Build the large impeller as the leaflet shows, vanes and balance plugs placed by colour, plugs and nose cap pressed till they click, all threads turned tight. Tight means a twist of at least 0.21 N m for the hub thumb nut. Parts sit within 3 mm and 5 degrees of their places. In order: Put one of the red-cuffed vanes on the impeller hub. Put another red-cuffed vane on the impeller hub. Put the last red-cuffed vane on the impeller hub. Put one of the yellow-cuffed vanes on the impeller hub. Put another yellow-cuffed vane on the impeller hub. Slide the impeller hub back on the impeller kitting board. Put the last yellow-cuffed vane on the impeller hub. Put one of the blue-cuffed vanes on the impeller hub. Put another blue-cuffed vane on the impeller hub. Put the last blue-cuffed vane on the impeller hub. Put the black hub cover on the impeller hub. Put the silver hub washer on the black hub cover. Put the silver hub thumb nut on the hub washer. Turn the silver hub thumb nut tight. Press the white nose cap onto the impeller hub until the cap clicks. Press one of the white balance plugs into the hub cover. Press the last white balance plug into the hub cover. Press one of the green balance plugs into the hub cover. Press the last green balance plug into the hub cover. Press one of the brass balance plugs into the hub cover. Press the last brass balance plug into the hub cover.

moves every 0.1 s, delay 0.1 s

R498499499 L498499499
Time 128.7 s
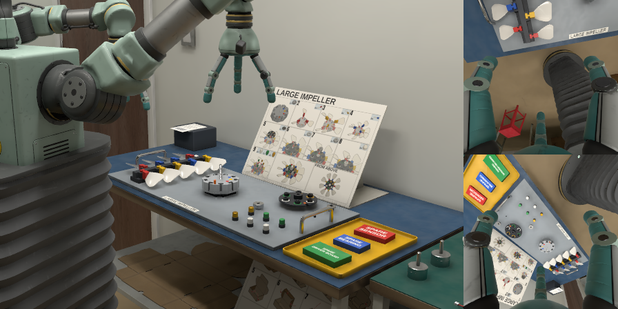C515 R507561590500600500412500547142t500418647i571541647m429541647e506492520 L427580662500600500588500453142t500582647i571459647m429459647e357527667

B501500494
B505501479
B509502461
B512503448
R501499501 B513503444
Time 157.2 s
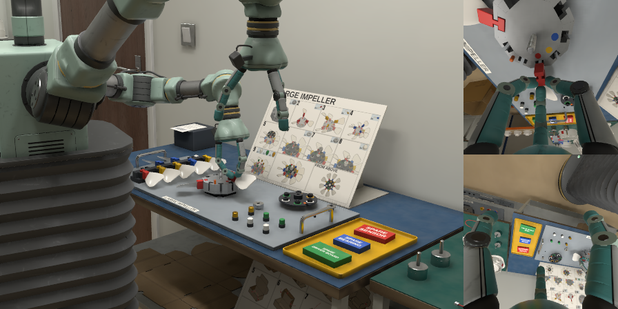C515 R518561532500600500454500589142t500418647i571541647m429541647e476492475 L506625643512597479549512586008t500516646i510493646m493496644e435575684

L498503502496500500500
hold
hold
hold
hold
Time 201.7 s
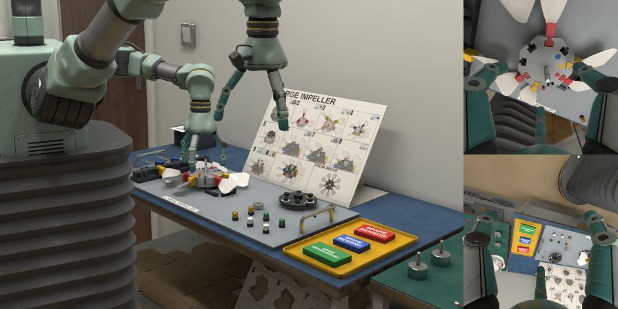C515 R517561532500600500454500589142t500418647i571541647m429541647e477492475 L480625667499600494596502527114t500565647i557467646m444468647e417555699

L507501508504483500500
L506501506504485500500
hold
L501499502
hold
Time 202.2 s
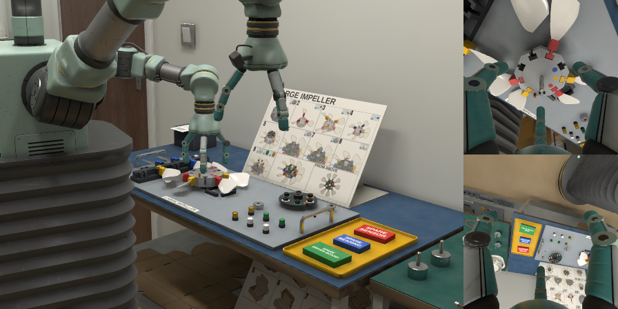C515 R517561532500600500454500589142t500418647i571541647m429541647e477492475 L484626670500600500588500548114t500565647i557467646m444468647e420556698

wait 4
L499499500
hold
hold
L499506500
L499513500
L499519501
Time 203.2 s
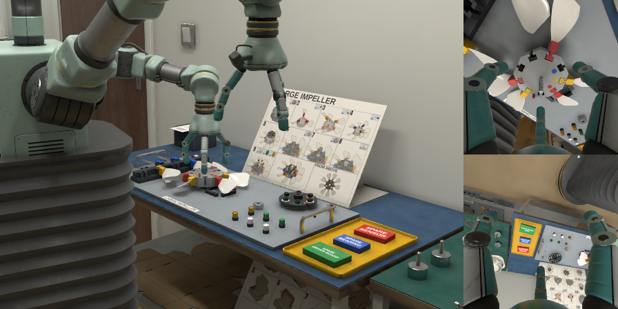C515 R517561532500600500454500589142t500418647i571541647m429541647e477492475 L484626670500600500587500549114t500565647i557467646m444468647e420556698

L499521501
L499518501
L499514500
L498509499
hold
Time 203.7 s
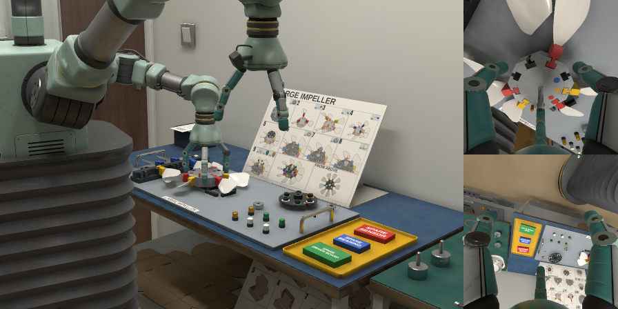C515 R517561532500600500454500589142t500418647i571541647m429541647e477492475 L484634671500600500587500550114t500565647i557467646m444468647e420560698

hold
hold
hold
Lt500493500i495503500m504503500
hold
Lt500495500i495503500m504502500
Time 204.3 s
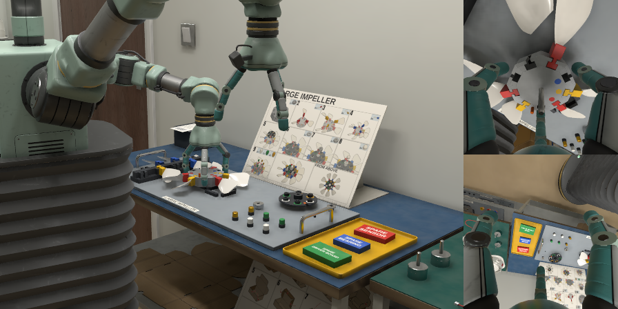C515 R517561532500600500454500589142t500418647i571541647m429541647e477492475 L484635671500600500587500549108t500561647i554469646m446469647e420561698

Lt500499500i495503500m504502500
Li495503500m504502500
Lt500499500i495503500m504503500
Lt500497500i499500500m504503500
Lt500499500m500499500
Lt500492500i488507500m511506500
Lt500483499i476514497m523513497
Lt500476498i468519494m532518494
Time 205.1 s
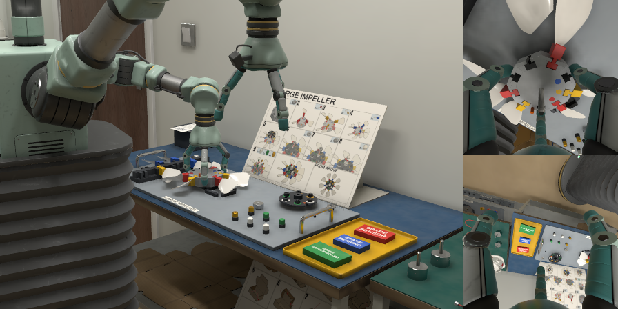C515 R517561532500600500454500589142t500418647i571541647m429541647e477492475 L484635671500600500587500549096t500557647i548472646m451472647e420561698

hold
Lt500477497
hold
Li469517493
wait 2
L499492500
L500487499
L505484492
L510486484500499500500
L516490476500498500500
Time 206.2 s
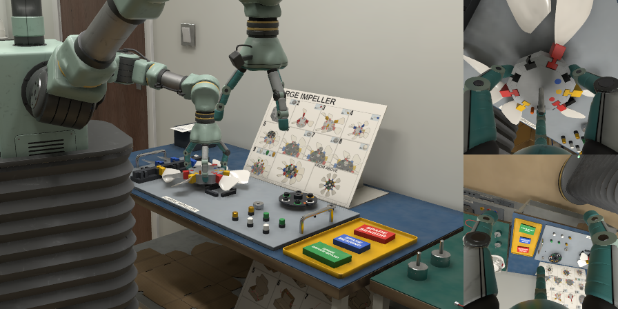C515 R517561532500600500454500589142t500418647i571541647m429541647e477492475 L484632670500600500587500549095t500556647i547473646m452473647e420560698

L519494471
L521496469500498500500
L520498470500498500500
L516500476
L511502482500498499500
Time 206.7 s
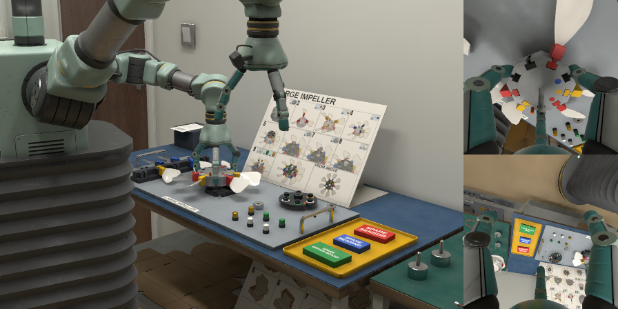C515 R518561532500600500454500589142t500418647i571541647m429541647e476492475 L492631659499600500586500552095t500556647i547473646m452473647e430559692

L506502490m531515494
hold
hold
hold
hold
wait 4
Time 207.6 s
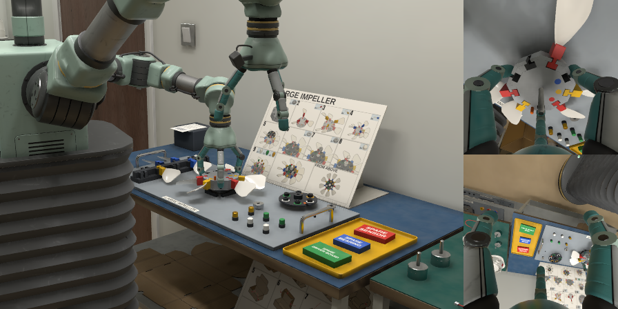C515 R518561532500600500454500589142t500418647i571541647m429541647e476492475 L495632655500600500585500553095t500556647i548473646m452473647e433561688

hold
L498498501
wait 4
L499499500i468516494
L499500500
L499501500
L498502500
L498503500
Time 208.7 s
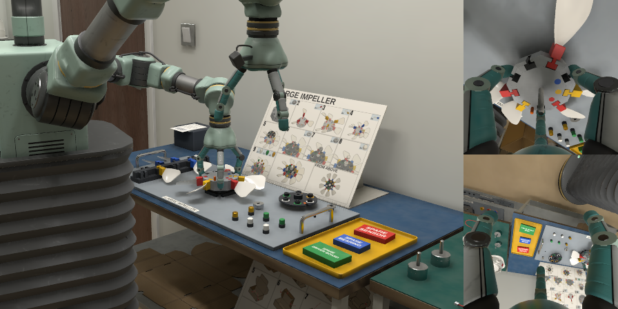C515 R518561532500600500454500589142t500418647i571541647m429541647e476492475 L495632656500600500585500553095t500556647i547472647m452472647e433561688

L498504500
L499503500
L499502500
hold
hold
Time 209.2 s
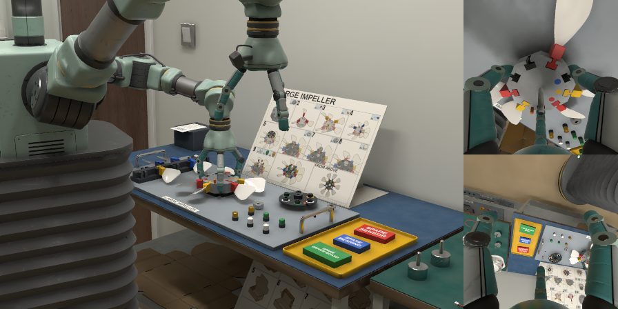C515 R518561532500600500454500589142t500418647i571541647m429541647e476492475 L495634656500600500585500553095t500556647i547472647m452472647e433562688

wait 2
L498499500t500489500i484508499m516508499
Lt500501500i500500501m500500501
Lt500502500i501499500m499499500
Lt500502500i502499500m498499500
Lt500503500i502498500m498498500
Lt500506500i505497500m495497500
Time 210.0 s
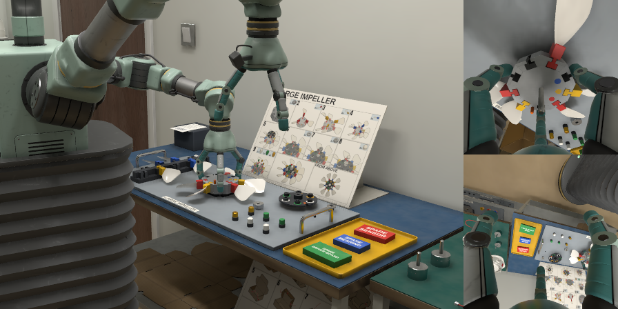C515 R517561532500600500454500589142t500418647i571541647m429541647e476492475 L495635656500600500585500553100t500559647i550471647m450471647e433562688

L499499500t500505500
Lt500502500
hold
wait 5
L498495500
L498487500
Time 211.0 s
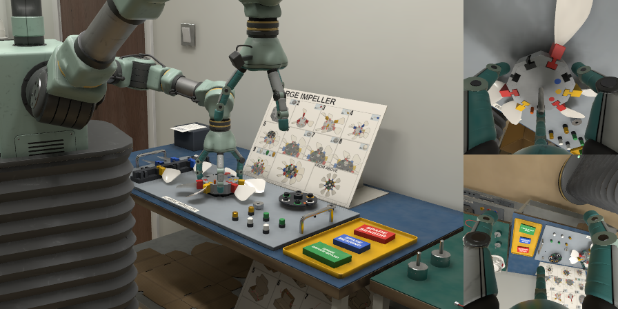C515 R517561532500600500454500589142t500418647i571541647m429541647e476492475 L495635656500600500585500553110t500563647i554468647m445468647e433563688

L499476500
L499466500
L499462500
L498463500
L498469500
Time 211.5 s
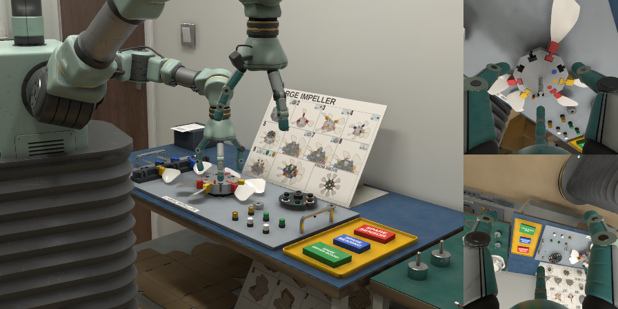C515 R517561532500600500454500589142t500418647i571541647m429541647e476492475 L495625656501600500585499553110t500563647i554468647m445468647e433557689

L499477501
L499486501
L499492500
hold
hold
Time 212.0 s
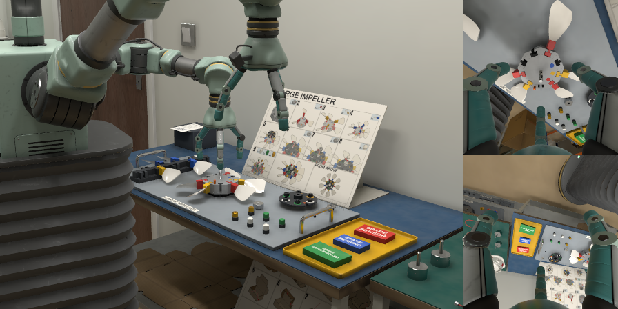C515 R518561532500600500454500589142t500418647i571541647m429541647e477492475 L495618656500600500585500553110t500563647i554468647m445468647e433552689

hold
L494499503499498500500t500494500i497502500m503502500
L489499507499497500500t500486500i490506500m509506500
L483499511499495500500m510506500
L479499513499494500500t500493500i490506500m510505500
L473499516499492501500i490506500m510505500
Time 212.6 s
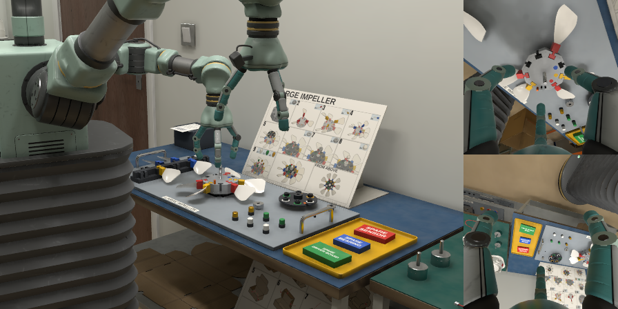C515 R518561532500600500454500589142t500418647i571541647m429541647e477492475 L492618657500600499583500556088t500550647i546473647m454474647e431552691

L468499519499490501500t500498500i490506500m510506500
L464499522499489501500t500495500i490506500m510506500
L462499524499488500500t500489500i489506500m511506500
L461499524499488500500t500488500i489506500m511506500
L460499525499487500500t500488500i489506500m511507500
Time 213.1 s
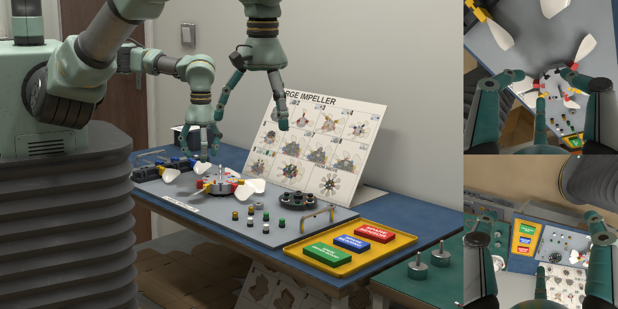C515 R517561532500600500454500589142t500418647i571541647m429541647e476492475 L480618665500600498575501566060t500542647i531482647m469482647e419553699

L460499525499487500500t500487500i490506500m510506500
L460499525499487501500t500487500i495503500m505503500
L461500524499488501500t500497500i497502499m503501499
L462501523499488501500t500494498i490506496m511506496
L465504521499489500500t500496500i499501500m502501500
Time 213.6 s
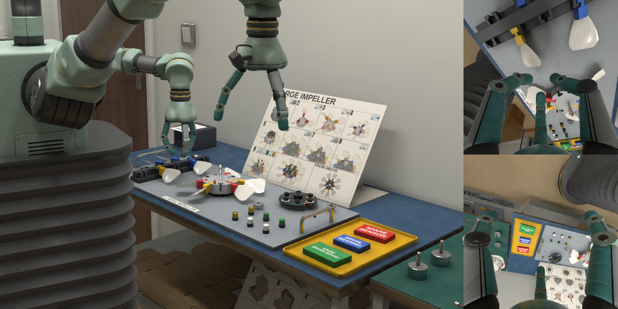C515 R517561532500600500454500589142t500418647i571541647m429541647e477492475 L464618675500600497562503578033t500527647i520488647m480488647e402554706

L469506518499490500500t500493498i494503498m506504498
L474509515499492500500t500499500i503498501m497498501
L479511513500493500500t500500501
L484514509500495500500
L489516506i502499501m498499501
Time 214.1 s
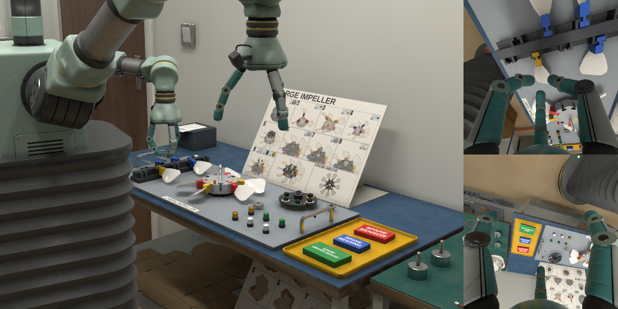C515 R517561532500600500454500589142t500418647i571541647m429541647e477492475 L454621681501600496552503585026t500522646i518490646m482490646e389555709

L493515503
L496513501500499500500
L498509501
L499507500
L499504500
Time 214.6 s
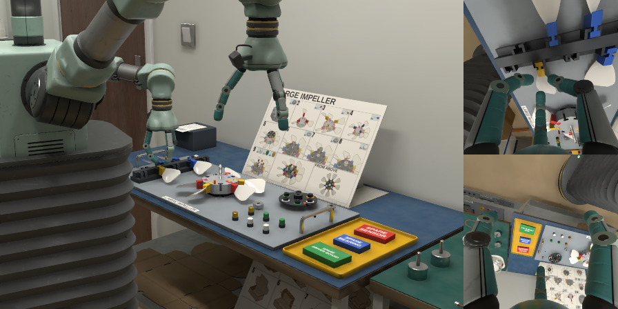C515 R517561532500600500454500589142t500418647i571541647m429541647e477492475 L452627683501600496550504586028t500522647i519489647m481489647e386558709

hold
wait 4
L500499499
L500499498
hold
hold
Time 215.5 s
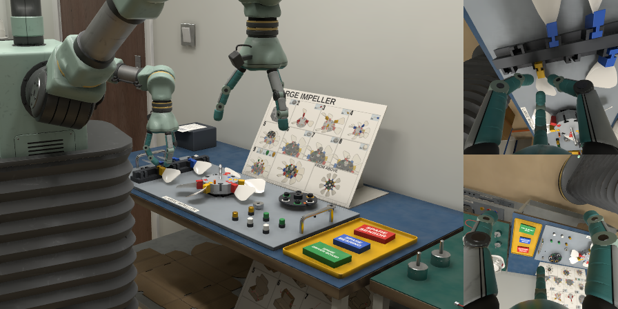C515 R517561532500600500454500589142t500418647i571541647m429541647e477492475 L452628683501600496550503586028t500522647i519489647m481489647e386559709

hold
hold
L499506500
L498513500
L498517500
L498515499
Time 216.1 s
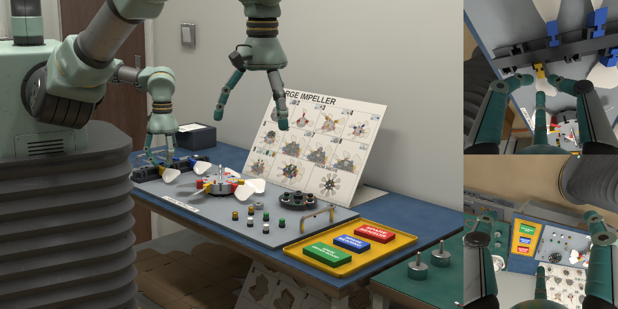C515 R517561532500600500454500589142t500418647i571541647m429541647e477492475 L452630682501600496550503586028t500522647i519489647m481489647e386560709

L499510499
hold
hold
hold
hold
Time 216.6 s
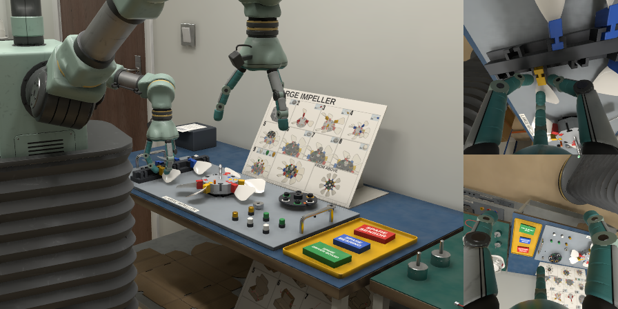C515 R517561532500600500454500589142t500418647i571541647m429541647e477492475 L452634682501600496550503586028t500522647i519489647m481489647e386562708

Lt500494500i496503500m504503500
hold
Lt500494500i496503500m504503500
Lt500499499i495502500m505503500
Li495502500m505503500
Li495503500m505503500
